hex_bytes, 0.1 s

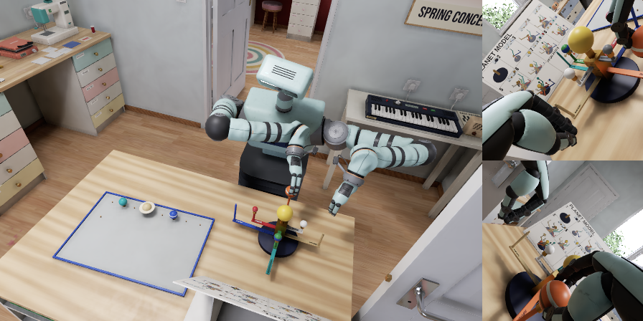R 229 748 692, -9 93 -35, -12 -36 -93, 31, tips 12 18 104, 20 61 105, 5 62 105. L 357 756 610, 0 100 0, 56 0 83, 0, tips 13 -35 104, 20 -42 105, 5 -41 105. Base. Camera 888, 4 67 74, 100 -7 0

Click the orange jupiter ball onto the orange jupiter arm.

7FD80C7CF800800800CE37FC7C282E8018238188028248197FE7FC802800800800FF2800800800800800800800800800800800800
